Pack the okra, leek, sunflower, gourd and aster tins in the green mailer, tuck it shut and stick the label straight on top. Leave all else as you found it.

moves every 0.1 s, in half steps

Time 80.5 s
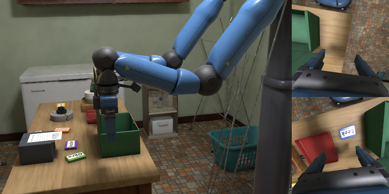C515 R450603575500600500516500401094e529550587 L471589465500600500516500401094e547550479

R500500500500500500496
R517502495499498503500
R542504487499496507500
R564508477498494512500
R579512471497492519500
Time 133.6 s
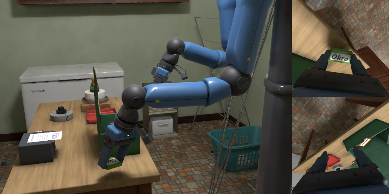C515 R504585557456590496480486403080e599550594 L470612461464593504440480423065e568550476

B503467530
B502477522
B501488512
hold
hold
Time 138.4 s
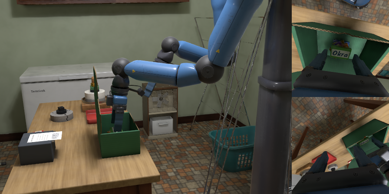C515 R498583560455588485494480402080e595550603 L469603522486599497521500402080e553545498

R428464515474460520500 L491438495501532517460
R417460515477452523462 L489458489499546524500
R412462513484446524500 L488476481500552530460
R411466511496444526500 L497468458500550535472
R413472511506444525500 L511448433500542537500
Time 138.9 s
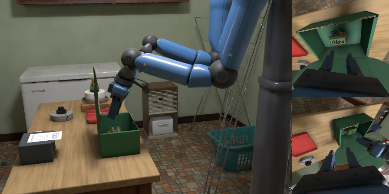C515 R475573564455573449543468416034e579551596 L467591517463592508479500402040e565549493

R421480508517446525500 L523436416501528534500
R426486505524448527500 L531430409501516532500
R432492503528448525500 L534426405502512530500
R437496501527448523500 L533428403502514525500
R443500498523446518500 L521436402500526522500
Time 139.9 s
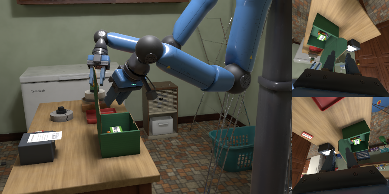C515 R444572565496581442600504500034e526533597 L471566475453575546423491437034e566549480

R490508498503462492500 L463532494495558483500
R496504500502474495500 L468528496496552484500
R500502500501486497500 L477520497495540489500
R503500501 L484512498495528493500
L493506499497514497500
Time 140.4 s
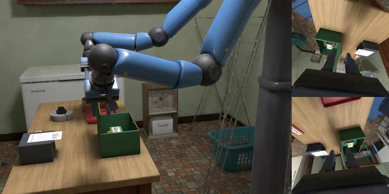C515 R442574564513582444598500522034e515524596 L463573474487581557403500477034e543540471

hold
hold
hold
hold
R503516488 L497516512
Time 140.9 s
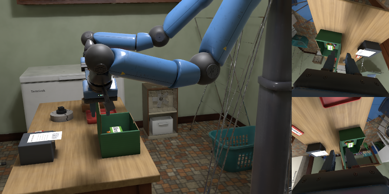C515 R443574564513582444598500522034e515524596 L462574474488582556402500478034e542539471

R507532475 L494532522
R507538471 L495538524
R506532473500502500500 L496532521500500500500
R505518485 L497518514
hold
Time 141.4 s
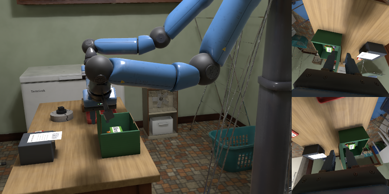C515 R444582558512582444598500521034e516525594 L461582479488582556402501478034e543540473

hold
R500498500501500502473 L502498499500500500473
hold
L500500500
hold
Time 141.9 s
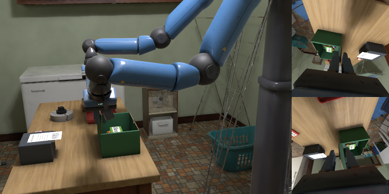C515 R444582558512582444598500521034e517526593 L461582479488582556402501478008e543540473

hold
hold
hold
L500498500500500500497
hold
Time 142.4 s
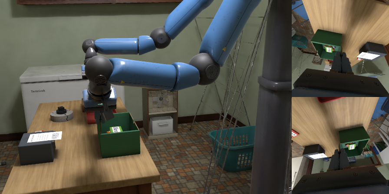C515 R444582558512582444598500521007e517526593 L461582479488582556402501478007e543540473

hold
hold
R501500502500500500497
hold
hold
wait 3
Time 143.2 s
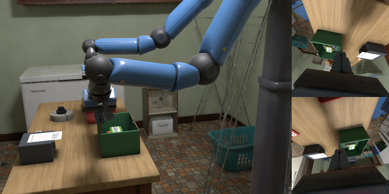C515 R444582558512582444598500521006e517526593 L461582479488582556402501478007e543540473

R509500501500514500500 L508500503500486500500
R516500502500530500500 L516500506500472500500
R524500501500540500500 L524498510500462500500
R530500498500544500500 L527498512500454500500
R531500496499548498500 L526498515500450500500
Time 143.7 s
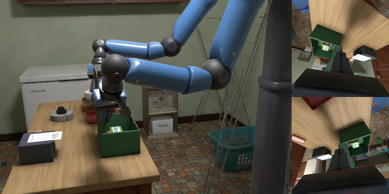C515 R448582558496582443600500493006e531537594 L465582480473582551412501452007e555546477

R529500492499548498500 L523500518500450500500
R528500488500548500500 L520500522500452500500
R526500485500548500500 L516500523501452502500
R523500484500548500500 L515500524501452502500
R523500484500548500500 L515500526502452499500
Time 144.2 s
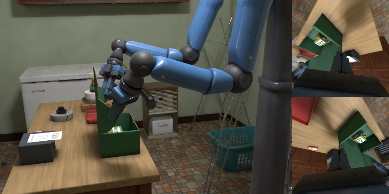C515 R455582556471582451586500449006e551546593 L470582485453582533443500418007e574551485

R523500482498548501500 L514500527502452499500
R521500478498548501500 L511500526500452500500
R518500477500548500500 L509500527500452500500
R516502476500548500500 L505500528501452502500
R514502477499548503500 L504502529500452504500
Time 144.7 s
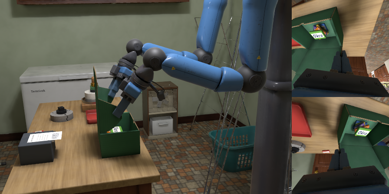C515 R461582551452582469553500415006e564550591 L473582492443582508486501401007e585551488

R516506476497546508500 L505504528499454509500
R517512478494544516500 L507510527500456515500
R519518483492538523500 L510516524499462524500
R521526489489526531500 L516524517497474534500
R522532495489516540500 L518530512494484542500
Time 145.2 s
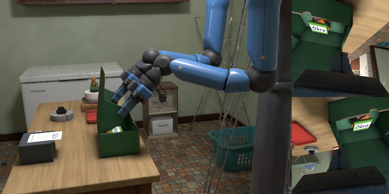C515 R465584546432572486520500402006e577551594 L475584499432572485522501402007e594551485

R520534500490508543500 L518534506493492544500
R517536504490502543500 L515534505492498543500
R512534502491498536500 L512532502493502535500
R509528501494498527500 L507526501495502528500
R504516500495498515500 L503516501498500516500
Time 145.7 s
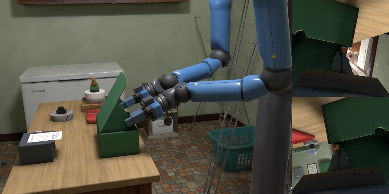C515 R470593546409538484516497401006e587551600 L480593500410538478525503403007e602549479

R502506499 L501506502500500504500
hold
hold
R500500500502500499518
hold
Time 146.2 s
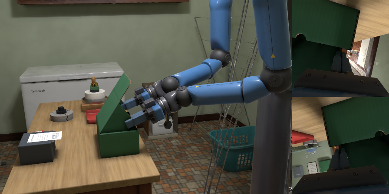C515 R470594546408536483517497402006e587551601 L480594501409536478525504403007e601549479

R500500500500500500500
hold
hold
hold
R512496502
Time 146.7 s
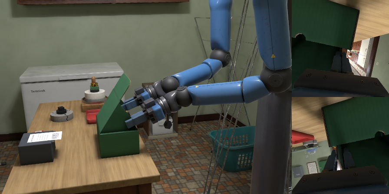C515 R471594546408536483517497402024e587551601 L480594501409536478525504403007e602549479

R535486507
R556468509506496499534
R565448509518486497500 L500500500
R561432507528478495500
R551426502534472494500
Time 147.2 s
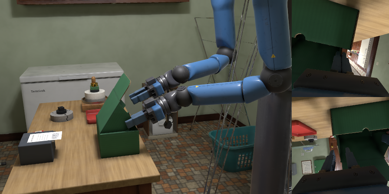C515 R483585548410540480524505403034e598548610 L480594500409536478525504403007e602549479

R542424497538468493500
R526424489542466491500
R507426482546462491500
R490428476548460490500
R477430471550460490500
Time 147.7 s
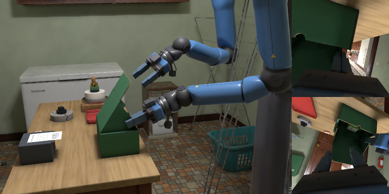C515 R490562545424558471557540428058e597549608 L480594501409536478525504403007e602549479

R470434469551460492500
R468438470551458492500
R463452464550460490500
R453466457550460490500
R446482449550460490500
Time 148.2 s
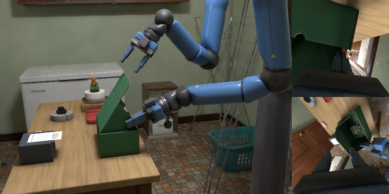C515 R481548535440577477580556480058e567550586 L480594501409536478525504403007e602549479

R440494445550462490500
R446514454538470493500
R456534469524480496500
R484542487513490499500
R512538502504496500500
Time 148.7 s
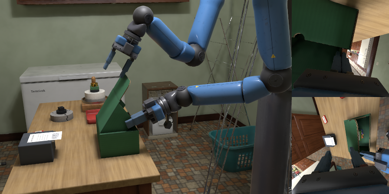C515 R468553524450586490584551518058e552544573 L480594500409536478525504403007e602549479

R525538509
R527538506
R519546505
R512552503
R503552503
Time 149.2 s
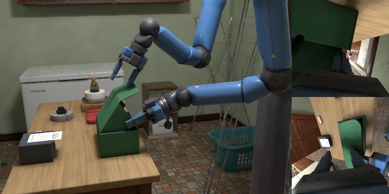C515 R474562526449586489584552518058e559547578 L480594500409536478525504403007e601549479

R498548501 L498498501500500500518
R496534500 L500498500
R498516501
hold
L503500501
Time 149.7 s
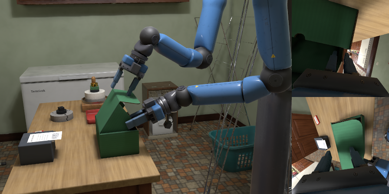C515 R474570526450586489584551518058e561548580 L480594500409536478525504403025e602549479

L521492504
L545482509500500500476
L549484497505502485500
L539492475510502467500
L527498460511504460500
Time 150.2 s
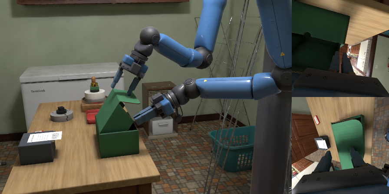C515 R474570526450586490584551518058e561548580 L490591499414547480525504403005e610547475

L517502458513504458500
L508504457514506457500
L490504461517512458500
L473502462520518459500
L444502470523526468500
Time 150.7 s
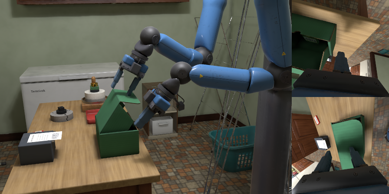C515 R474570526450586489584552518058e561548580 L490591487438579496519510402000e606549487

L407502481528534484500
L384500488530538494500
L379500492532538497500
L387506509532536497500
L399516538527532493500
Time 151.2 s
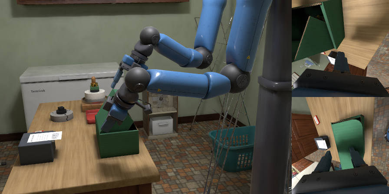C515 R474570526450586490584551518058e561548580 L461592485451578539487537408000e566549483

L419528565523528488500
L442538588517524484500
L464538589511518485500
L477532573508512488500
L487522547505506491500
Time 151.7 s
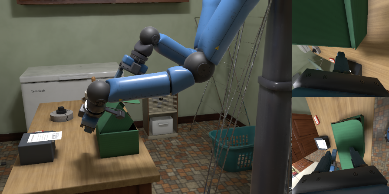C515 R474570526450586489584551518058e561548580 L445601504471575559475553419000e539539481

L496510521
hold
hold
hold
hold
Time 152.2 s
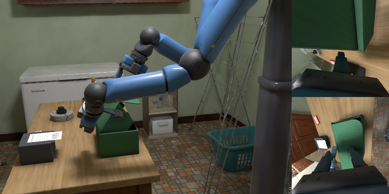C515 R474570526450586490584551518058e561548580 L445602507473575560475554420000e537538482

L508502503
L515504505
L519506503
R498504501 L516504502
R491516499 L510502502
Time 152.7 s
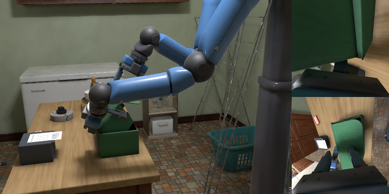C515 R474570526450586489584551518058e561548580 L448603508473576560475554420000e541540482

R485528500
R482532499498500505500
R484534498498500510484
R492528501498500510500
R499522503498500510500
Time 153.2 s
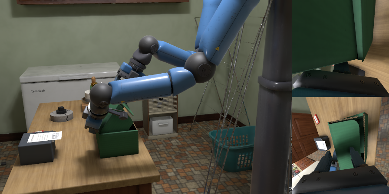C515 R471577525446584488582555518058e562548581 L449603508473576560475554420000e542541483

R503518503498500510500
R505514502498500510500
R505514502499500509500
R505516502499500507500
R505516502497500508500
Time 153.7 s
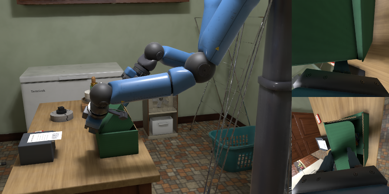C515 R472581525440579487577562518043e567550585 L449603508473576559475554420000e542541483

R505516502498502510500
R505518502497502512500
R505520502497500514500
R503522503496500517500
R506526504493502520500
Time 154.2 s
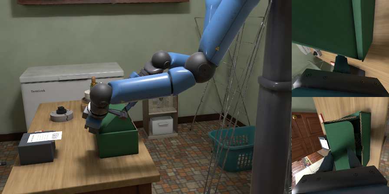C515 R474585526430570485568571516043e573551589 L449603508473576560475554420000e542541483

R508528503493502525500
R508530503494500527500
R510528504494500527500
R510522502494500522500
R507514501495500513500
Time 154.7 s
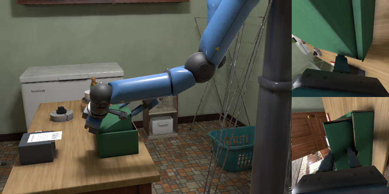C515 R477591526416551482550586511043e580551595 L449603508473576560475554420000e542541483

R503506501498500505500
hold
hold
R512490503 L500472500499498498500
R527482506 L503442501497494493500
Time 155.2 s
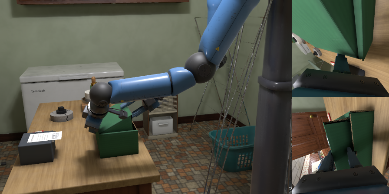C515 R478591527415549481548587511043e581551597 L448601508473576559476554419000e542541483

R534480507 L529422507491486480500
R536482509 L560416514489476468500
R534482507 L578424519486472462500
R527484506 L582442519486472462500
R514490503 L569470514489476468500
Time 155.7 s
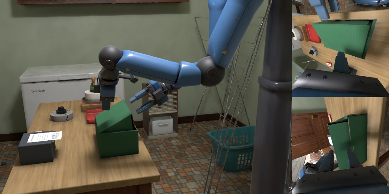C515 R486587529415549481548587511042e585551603 L461582511482586547505548413000e551545487

L551494509492484477500
L528504505496492486500
hold
hold
hold
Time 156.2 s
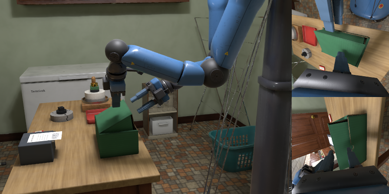C515 R487586529415549481548587511042e586551603 L471580512490591541521542412000e554546488

hold
L510514502
L518530506
L520536507
L519534505
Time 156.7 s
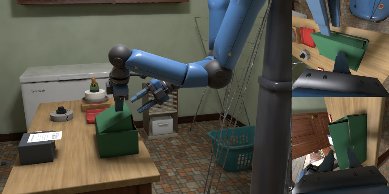C515 R487586529415549481548587511042e586551603 L473584513491591541521542412000e558547488

L517534504
L517536504
L512538503
L510540502
L507532501
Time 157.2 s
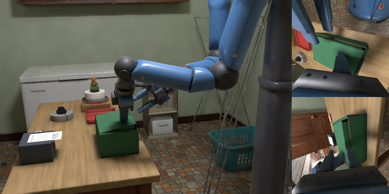C515 R487586529415549481548587511042e586551603 L477595514490591541520542412000e563549488

L504524500
L502520499
L502516499
L502510499
hold
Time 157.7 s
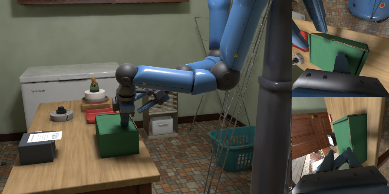C515 R487586529415549481548587511042e586551603 L478600514490591541520543412000e563549488

hold
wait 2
L500480500
L497458499500496500540
L480456498503484503500
L464468498504470505500
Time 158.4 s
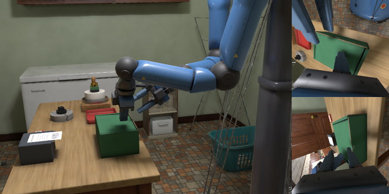C515 R487586529415549481548587511042e586551603 L476593514487590542525543413000e563549488

L446480495505456507500
L434490493506448508500
L429492491506442508500
L428492489504440509500
L427494487505440511500
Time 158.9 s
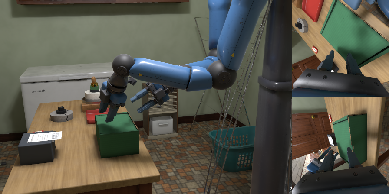C515 R487586529415549481548587511042e586551603 L459590512462587533559550437040e560548489

L429494487507440510500
L429492487507438510500
L431492486505438511500
L432494488505440511500
L434494487505440511500
